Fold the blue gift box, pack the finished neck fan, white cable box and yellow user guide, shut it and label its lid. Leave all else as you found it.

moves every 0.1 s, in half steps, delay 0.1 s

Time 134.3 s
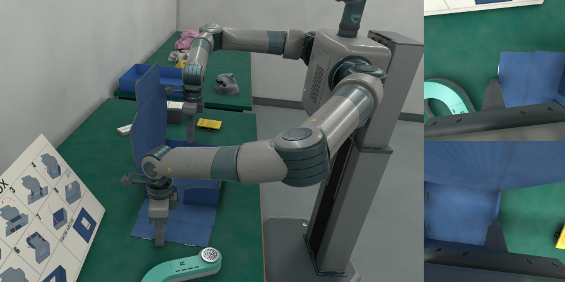C529 R490659528500600501513499599000e505575610 L475679417500600499493501600000e551583389

L506424543530500495500
L506426559538500495500
L508436574540500496500
L510456591532502496500
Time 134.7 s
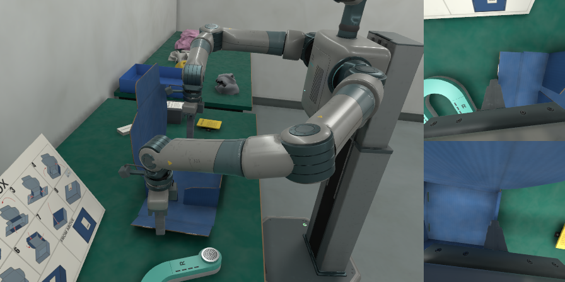C529 R490659528500600500513500599000e505576610 L476668421502599511493489599000e553579387

L513476598523504499500
L511492587512508501500
R501518504500502500500 L511508573506508501500
L507532547e482510514
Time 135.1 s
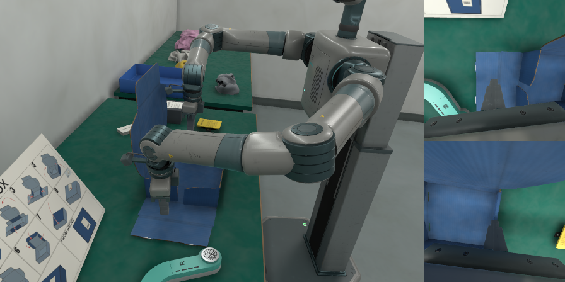C529 R490659528500600500513500599000e505576610 L478665436503597523495477597000e552581388

L503550519498502501500
L500564498494500500500
L501568488489498501500
L500560492
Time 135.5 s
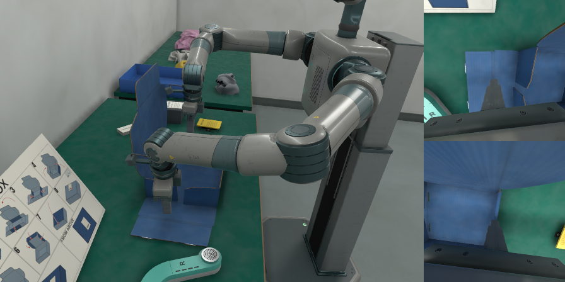C529 R490659528500600500513500599000e505576610 L478672439503598522497478598000e550583389

L500546500491500502500
L500526508
L501508513
L502488515500502500500
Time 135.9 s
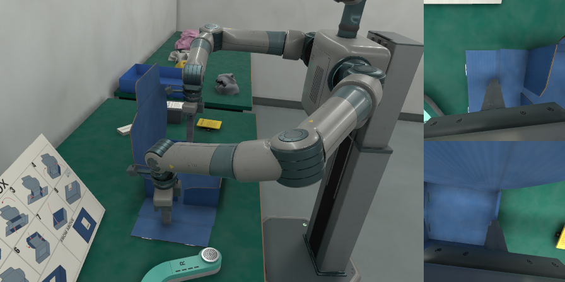C529 R490659528500600500513500599000e505576610 L478679438502598517496483598000e549585390

L503474519506504500500
L504454524517504498500
L503436528530504497500
L505428536540506496500
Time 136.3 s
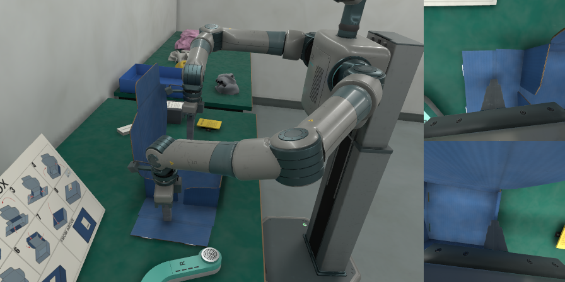C529 R490659528500600500513500599000e505575610 L479675441503598521498479598000e550584389

L504432542546506497500e520502486
L504450534536506497500
L501470521523504499540
L501486511510502500540
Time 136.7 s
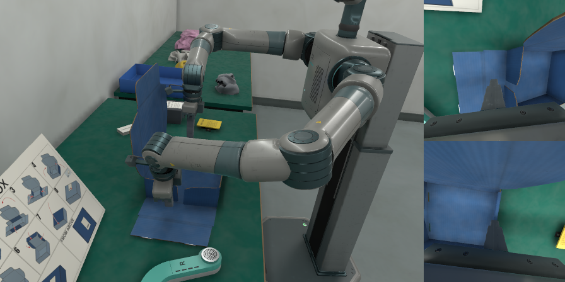C529 R490659528500600500513500599000e505575610 L479665446505591541500459591000e552584388

L501496504502500499540
L501498502500500500540
L501500502500500500540
L500500502500500500521
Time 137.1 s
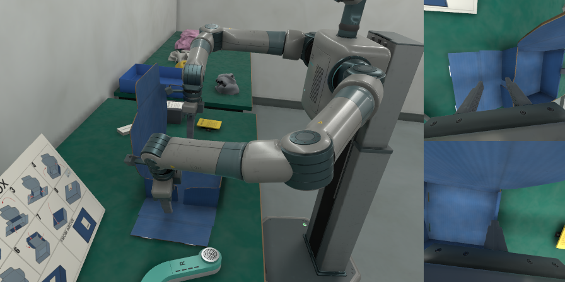C529 R490659528500600500513500599000e505575610 L479665447506590543501456590090e553584388

hold
hold
hold
hold
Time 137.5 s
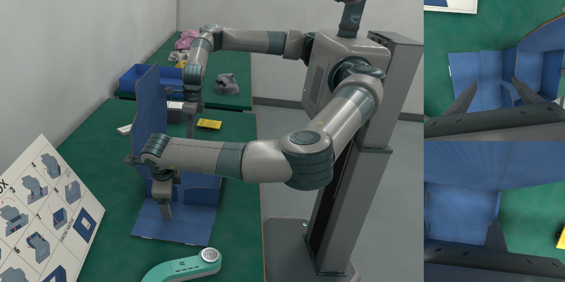C529 R490659528500600500513500599000e505575610 L479665447506590544500456590100e552584388

hold
hold
L500500502
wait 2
L497500487491500502460
L496502468483500502460
L492502442470500505460
L490504423462500505460
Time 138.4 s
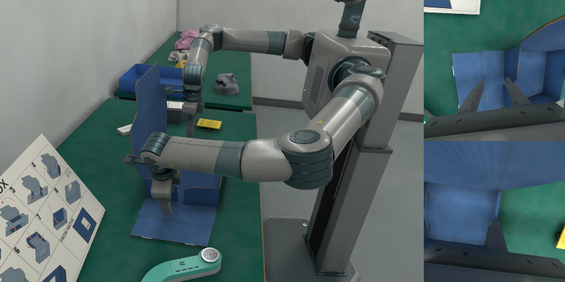C529 R490659528500600500513500599000e505575610 L479665443505593537501463593058e552583388

L486506406455498505460
L487514394453494505473e491476504
L483526385453488505500
L485538385458484504500
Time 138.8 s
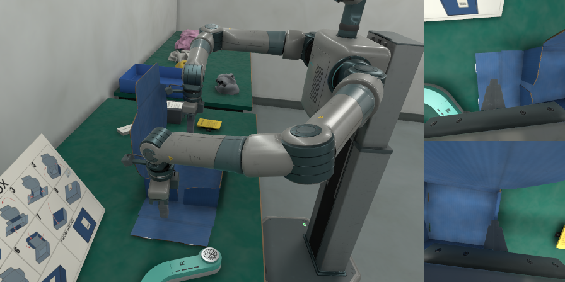C529 R490659528500600500513500599000e505575610 L476667428502599515499485599000e552580387

L488554408468486502500
L493564438479490501500
L498564468
L499552487
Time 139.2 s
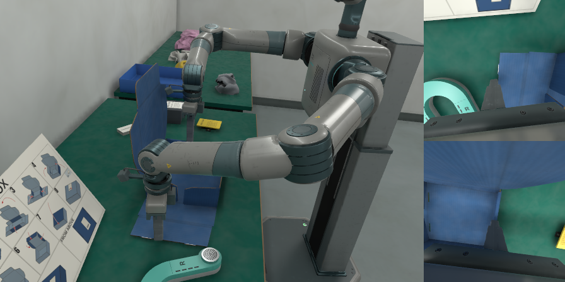C529 R490659528500600500513500599000e505575610 L475676416501600501493499600000e551582389

L500534498
L500516500
hold
hold
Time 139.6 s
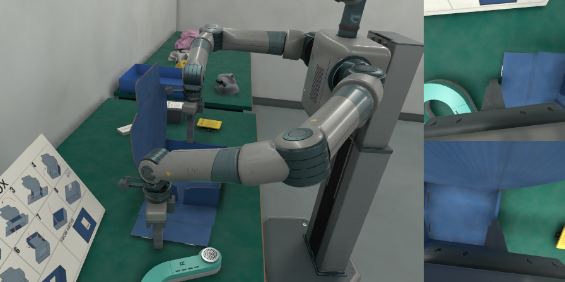C529 R490659528500600500513500599000e505575610 L475680415500600500493500600000e550584389

hold
L502506509
L504506517
L504504526500500500500
L506504532
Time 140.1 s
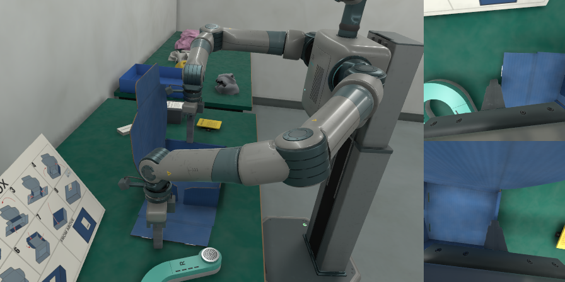C529 R490659528500600500513500599000e505575610 L475680415500600500492500600000e550584389

L505504530
hold
L504502517
L504500517e490496506
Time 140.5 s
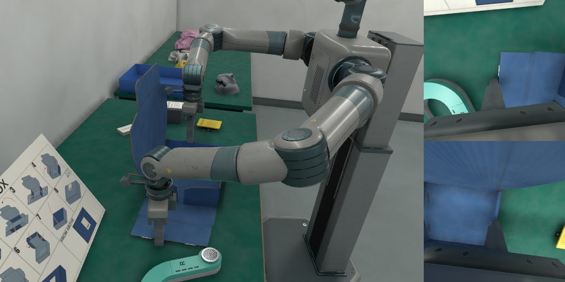C529 R490659528500600500513500599000e505575610 L475680417500600499492501600000e550584389

L504492517
L503484519
L503474519504500499500
L503468519506500500500
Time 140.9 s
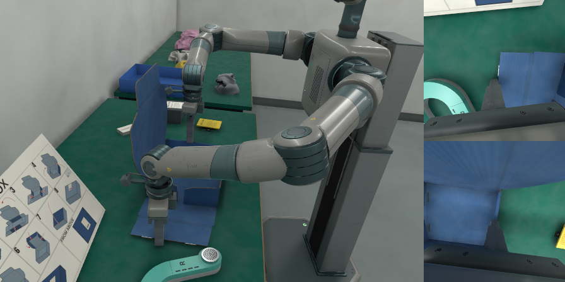C529 R490659528500600500513500599000e505575610 L475678417500600499492501600000e550582389

L503474519
L502482517
hold
L501496513504500499500
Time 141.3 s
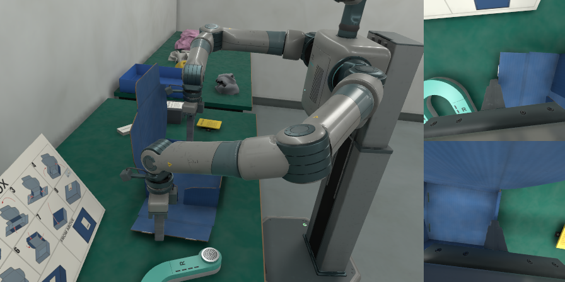C529 R490659528500600500513500599000e505575610 L475675418500600500492500600000e551581389

hold
hold
L504474526515500498500
L505450538528500497500
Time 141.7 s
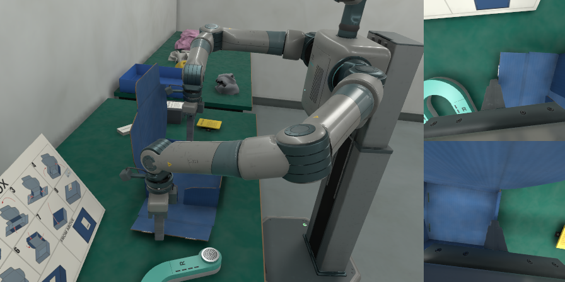C529 R490659528500600500513500599000e505575610 L475675418500600501492499600000e551581389

L508436558536500495500
L511440573538500495500
L513458590532502496500
L514478600523506498500
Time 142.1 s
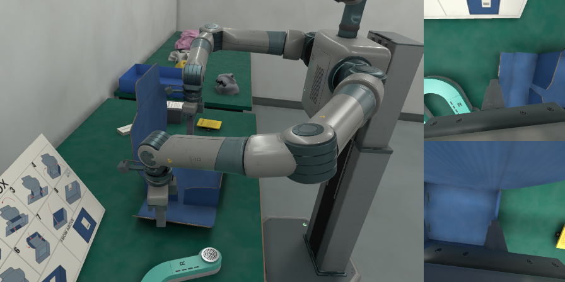C529 R490659528500600500513500599000e505575610 L476665426502598518492482598000e553580387

L513498596515508500500e483504512
L511510581508510502500
L507530553501506502500
L504550526498502501500
